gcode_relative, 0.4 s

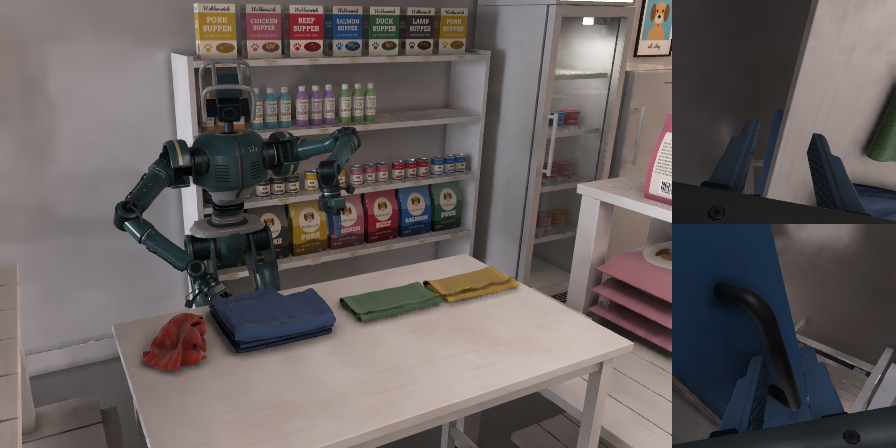R 599 -183 813, 66 37 -65, -70 0 -71, 28. L 582 175 1051, 18 1 -98, 98 0 18, 42. Base. Camera 2247 -676 1723, -84 43 -33, 45 89 1

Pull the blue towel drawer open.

T1 G91 G1 X0.5 Y0.2 Z0.3 A0.0 B0.0 C0.0 S0.0
